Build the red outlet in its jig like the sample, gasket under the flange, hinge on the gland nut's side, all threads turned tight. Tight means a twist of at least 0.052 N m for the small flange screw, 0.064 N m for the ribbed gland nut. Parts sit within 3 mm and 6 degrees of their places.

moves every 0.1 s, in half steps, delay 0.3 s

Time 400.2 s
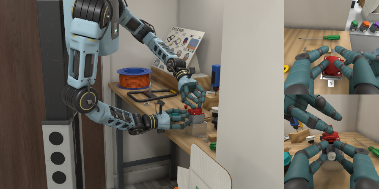C517 R544631594594500535535507407010t519486630i519512629m481517631r481483631e449589528 L557616598535557425409500458012t519514631i519486631m481486631r481514631e500554697

R500500496513500504500t500504498i500493496m500477489r500523489
R500500496520500508500t500497501i500502501m500486495r500514495
R502500495524500508500t500491504i500512505m500496499r500504499 Lr500506502
R502500495522500509500i500512504 Lm500497501
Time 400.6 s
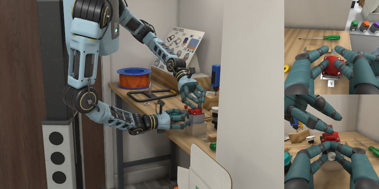C517 R544631594594500535535508407000t519493627i519503625m481515631r481484631e449589528 L557616598535557425409500458012t519514631i519486631m481487631r481514631e500554697

R500500496516500505500t500497501i500505502m500492497r500509497
Rt500509496i500488494m500479491r500522491
Rt500519490i500474484m500467481r500533481
Rt500519489i500472482m500464477r500537477
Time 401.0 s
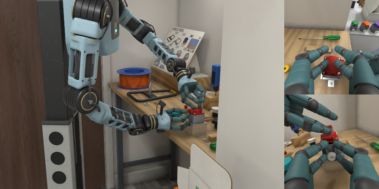C517 R544631593594500535534520408011t519485630i519512629m481517631r481483631e450589527 L557616598535557425409500458012t519514631i519486631m481487631r481514631e500554697

Rt500511494i500483489m500467480r500533480
Rt500504498i500492496m500475487r500525487 Lm500496501
Rt500498501i500501500m500484493r500516493
Rt500492504i500511505m500494498r500506498
Rt500491504i500512505m500496499r500504499
Rt500492503i500511504m500497499r500503499
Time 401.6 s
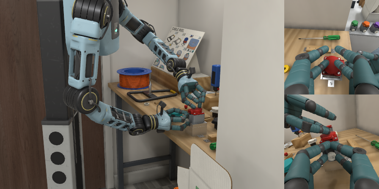C517 R545631593594500535534522409000t519492626i519503625m481516631r481484631e450589526 L557616598535557425409500458012t519514631i519486631m481487631r481514631e500554697

Rt500493501i500510502m500501499r500499499
Rt500492501i500510502m500505500r500495500
Ri500509502m500506500r500494500 Lm500496501
hold
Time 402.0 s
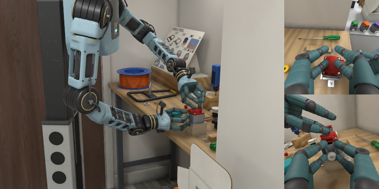C517 R544631593594500535534522409015t519483630i519514629m481517631r481483631e450589526 L557616598535557425409500458012t519514631i519486631m481486631r481514631e500554697

hold
Ri500501500r500499500
hold
Rt500501500i500499500
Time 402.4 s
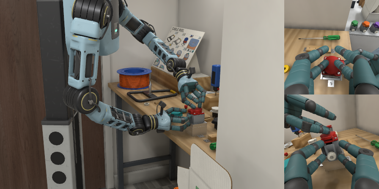C517 R544631593594500535534522409030t519476631i519523631m481522631r481478631e450589526 L557616598535557425409500458012t519514631i519486631m481486631r481514631e500554697

Lr500507503
R494500496 L497506499
R488500495 L497498499
R474500488 L497482499
R458498483 L497462499r500507502
R439498477 L499438498m500501500r500504501
R423500472 L496420497m500503500r500497499
R426500473 L496422497r500495498
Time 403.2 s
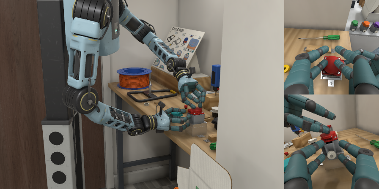C517 R543631593594500535534522409030t519477631i519523631m481523631r481477631e449589525 L557616598534557426409500458012t519514631i519486631m481483632r481516632e500554697

R439500477 L496434497r500495498
R459498485 L499456498
L499476498m500500499r500498499
hold
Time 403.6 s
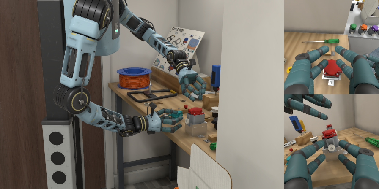C517 R535631589594500535534522409030t519477631i519523631m481523631r481477631e442587521 L557607598534558426409500458012t519514631i519486631m481484632r481519633e499550700

R495500498
hold
hold
hold
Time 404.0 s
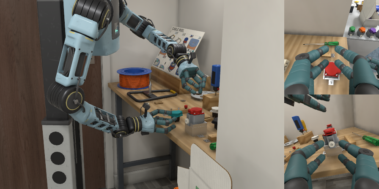C517 R528631587594500535534522409030t519477631i519523631m481523631r481477631e439586519 L557600598534558426409500458012t519514631i519486631m481486631r481515631e499548701

hold
L497498499
hold
hold
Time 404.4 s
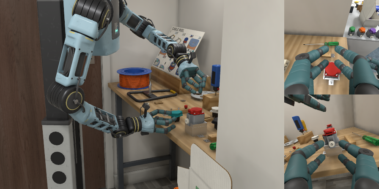C517 R528631587594500535534522409030t519477631i519523631m481523631r481477631e439586519 L557600598534557426409500458012t519514631i519486631m481486631r481514631e499548701

hold
hold
hold
hold
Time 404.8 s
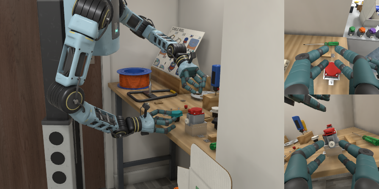C517 R528631587594500535534522409030t519477631i519523631m481523631r481477631e439586519 L557600598534557426409500458012t519514631i519486631m481486631r481514631e499548701

done
